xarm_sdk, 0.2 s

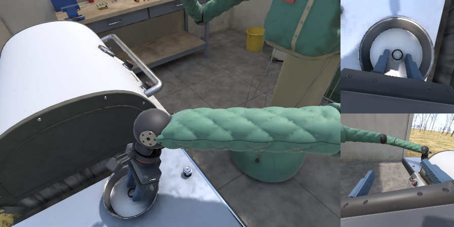R 495 -252 1246, 27 96 -7, 92 -23 32, 110. L 1039 248 946, 44 0 -90, -1 -100 0, 38. Camera 1035 540 1456, -30 -66 -69, -87 49 -9
right.set_servo_cartesian([495.3, -251.7, 1246.4, 102.1, -70.7, 153.0])
right.set_gripper_position(850)
left.set_servo_cartesian([1039.3, 248.4, 945.5, -179.9, -26.3, -0.3])
left.set_gripper_position(292)

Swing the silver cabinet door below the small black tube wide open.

right.set_servo_cartesian([495.6, -251.6, 1246.3, 102.2, -70.6, 153.0])
left.set_servo_cartesian([1030.8, 248.2, 975.8, -179.9, -26.4, -0.3])
